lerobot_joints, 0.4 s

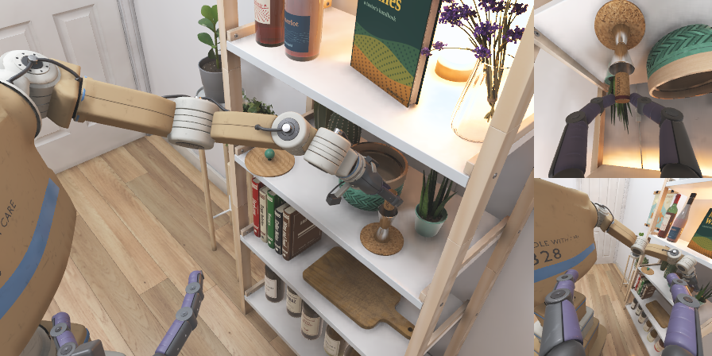R joints 66 45 -36 103 -66 51 143, 326 -106 400, -31 93 -16, 93 34 15, 126, tips 0 -74 146, 0 74 147. L joints 62 19 -39 50 -22 -64 -17, 689 369 147, 62 34 -70, -49 87 -1, 17, tips 0 17 146, 0 -17 146. Torso joints 541. Camera 502 -377 826, -8 75 -66, 100 9 -1
{"right_j1.pos": 65.8, "right_j2.pos": 45.0, "right_j3.pos": -36.1, "right_j4.pos": 103.4, "right_j5.pos": -66.0, "right_j6.pos": 50.8, "right_j7.pos": 143.4, "right_grip.pos": 100, "right_thumb_x.pos": 0.0, "right_thumb_y.pos": -74.4, "right_thumb_z.pos": 146.1, "right_index_x.pos": 0.0, "right_index_y.pos": 73.6, "right_index_z.pos": 146.7, "left_j1.pos": 62.0, "left_j2.pos": 18.7, "left_j3.pos": -38.8, "left_j4.pos": 50.1, "left_j5.pos": -22.1, "left_j6.pos": -64.3, "left_j7.pos": -16.9, "left_grip.pos": 14, "left_thumb_x.pos": 0.0, "left_thumb_y.pos": 16.7, "left_thumb_z.pos": 145.5, "left_index_x.pos": 0.0, "left_index_y.pos": -17.4, "left_index_z.pos": 146.0, "t1.pos": 540.9}

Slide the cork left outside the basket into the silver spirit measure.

{"right_j1.pos": 65.8, "right_j2.pos": 45.0, "right_j3.pos": -36.1, "right_j4.pos": 103.3, "right_j5.pos": -66.0, "right_j6.pos": 50.8, "right_j7.pos": 143.4, "right_grip.pos": 100, "right_thumb_x.pos": 0.0, "right_thumb_y.pos": -74.4, "right_thumb_z.pos": 146.1, "right_index_x.pos": 0.0, "right_index_y.pos": 73.6, "right_index_z.pos": 146.8, "left_j1.pos": 61.0, "left_j2.pos": 18.0, "left_j3.pos": -42.1, "left_j4.pos": 46.6, "left_j5.pos": -18.5, "left_j6.pos": -60.2, "left_j7.pos": -17.3, "left_grip.pos": 2, "left_thumb_x.pos": 0.0, "left_thumb_y.pos": 6.1, "left_thumb_z.pos": 141.7, "left_index_x.pos": 0.0, "left_index_y.pos": -1.6, "left_index_z.pos": 140.2, "t1.pos": 540.9}
